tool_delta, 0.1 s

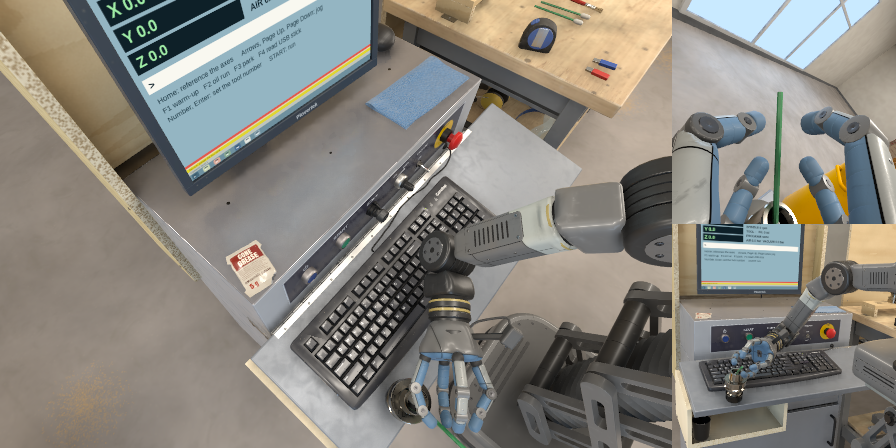R 148 571 31, -8 14 -99, -100 -1 8, 41, tips 0 -28 123, 26 0 123, 0 26 123, -26 0 123. Camera 1498, -1 86 50, 100 1 0

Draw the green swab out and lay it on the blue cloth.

R500500500500500500504t500499500i502500500m500503500r497500500
